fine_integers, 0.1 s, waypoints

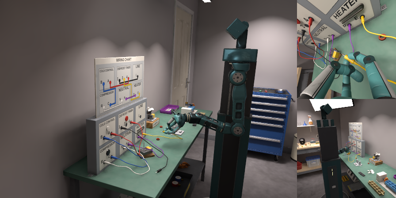R 246 -406 968, 45 -68 -58, -46 39 -80, 21, tips 0 29 106, 12 7 152, -12 7 152. Base. Camera 1639 91 1504, -89 -40 -21, -42 91 3
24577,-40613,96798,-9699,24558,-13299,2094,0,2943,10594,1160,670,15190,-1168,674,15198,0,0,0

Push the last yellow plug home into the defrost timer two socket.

28213,-46289,109544,-5924,23253,-18648,607,0,2921,10629,-124,129,14511,51,42,14512,-46,0,-1
